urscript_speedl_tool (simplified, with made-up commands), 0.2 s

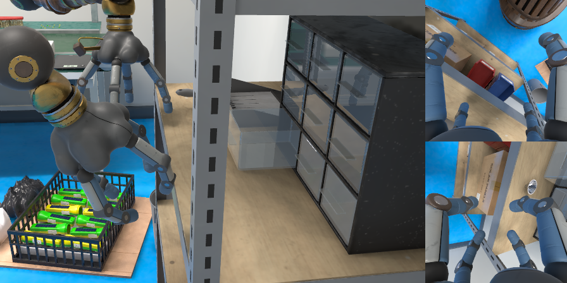R -106 413 668, 47 84 28, 86 -36 -37, 87, tips 0 -59 179, 48 0 179, 0 48 179, -48 0 179. L -202 432 1070, 2 99 -16, -100 2 -2, 195, tips 0 110 179, 110 0 179, 0 -110 179, -110 0 179. Camera 479, 2 44 90, 100 -4 0

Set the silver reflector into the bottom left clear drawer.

right: speedl(in_tool([0.065, 0.037, 0.010, -0.30, 0.29, -0.08]), a=5)
right: rq_move(172)
right: set_thumb([0.000, 0.046, -0.005])
right: set_index([-0.040, 0.000, -0.005])
right: set_middle([0.000, -0.040, -0.005])
right: set_ring([0.040, 0.000, -0.005])
left: speedl(in_tool([0.000, 0.000, 0.000, 0.00, 0.00, 0.00]), a=5)
left: rq_move(0)
left: set_thumb([0.000, 0.000, 0.000])
left: set_index([0.000, 0.000, 0.000])
left: set_middle([0.000, 0.000, 0.000])
left: set_ring([0.000, 0.000, 0.000])
